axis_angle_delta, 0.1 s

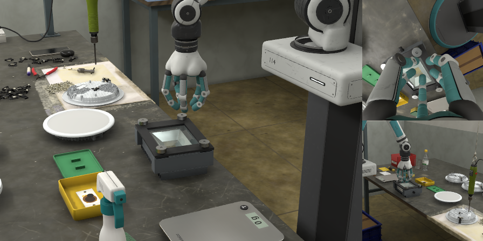R 382 -127 129, 0 1 -100, 1 100 1, 34, tips 0 -25 147, 24 -8 147, 15 20 146, -15 20 146, -24 -7 146. Camera 1080 1187 716, -42 -82 -39, -89 46 0

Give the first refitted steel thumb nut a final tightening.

position: -0.3 -1.4 0.1; rotation: 0.00 0.00 1.00 23.5; gripper: 3.4; thumb: 0.0 0.0 0.0; index: 0.0 0.0 0.0; middle: 0.0 0.0 0.0; ring: 0.0 -0.1 0.0; little: 0.0 0.0 0.0
